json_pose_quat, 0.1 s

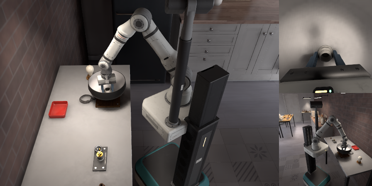R 399 311 79, 1 0 -100, 31 95 0, 51. Base. Camera -765 840 1191, 62 -42 -67, -54 -84 2
{"arm": {"position": [0.399, 0.311, 0.079], "rotation": [0.004, 0.159, 0.987, -0.002], "gripper": 0.051}, "base": [0.000, 0.000, 0.000]}

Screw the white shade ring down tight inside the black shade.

{"arm": {"position": [0.398, 0.310, 0.079], "rotation": [0.002, 0.202, 0.979, 0.002], "gripper": 0.041}}
